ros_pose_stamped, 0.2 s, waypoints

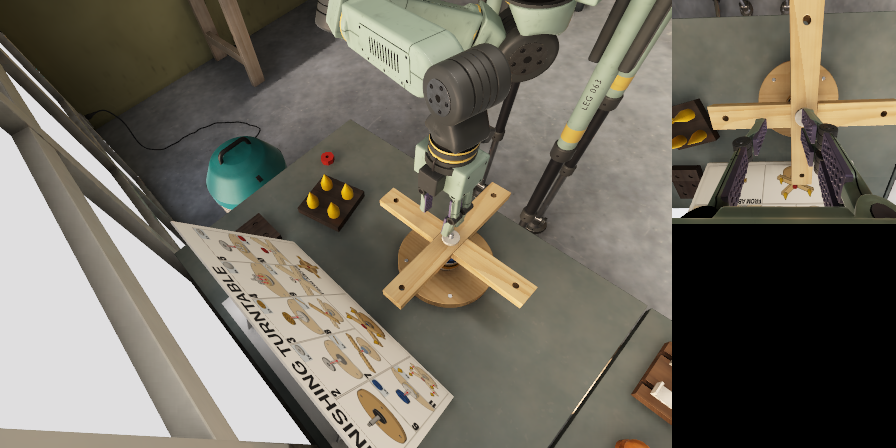R 612 116 149, 1 0 -100, 3 100 0, 44. Base. Camera 914 292 661, -27 -47 -84, -73 67 -14
pose: {position: {x: 0.6119, y: 0.1158, z: 0.1488}, orientation: {x: 0.017, y: 1.000, z: -0.002, w: 0.005}}
gripper: {position: 0.0441}
base: {forward: 0.0000, left: 0.0000, turn_left: 0.000}

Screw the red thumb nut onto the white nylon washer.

pose: {position: {x: 0.6075, y: 0.0638, z: 0.1555}, orientation: {x: 0.043, y: 0.999, z: -0.002, w: 0.003}}
base: {forward: -0.0001, left: 0.0000, turn_left: 0.000}
